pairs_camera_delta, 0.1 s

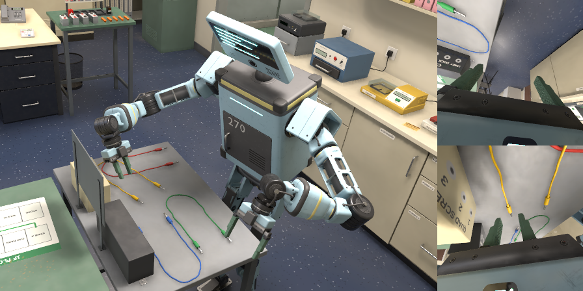R -372 112 1773, 29 92 27, 60 -40 69, 35. L 72 311 1402, -45 88 15, 70 45 -55, 110. Base. Camera 1196, 11 -83 -54

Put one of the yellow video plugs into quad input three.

R: position x=+3 y=+20 z=+3 rotation rx=+0.0 ry=-0.3 rz=+0.6 grip=-6 | L: position x=+0 y=+0 z=+0 | base forward=+0 left=+0 turn_left=+0.0
